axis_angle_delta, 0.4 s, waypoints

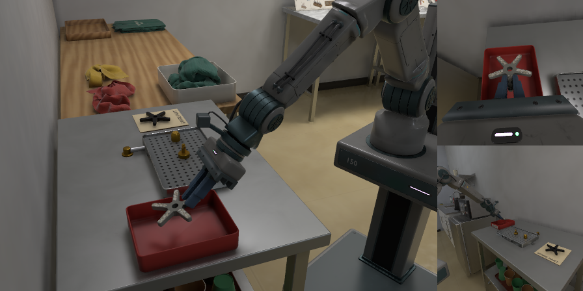R 742 -108 90, 62 -24 -75, -36 -93 0, 11. Camera 1133 405 561, -59 -65 -48, -74 67 0

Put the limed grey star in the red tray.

position: 0.2 0.4 -0.3; rotation: 0.26 -0.47 0.84 0.4; gripper: 0.0
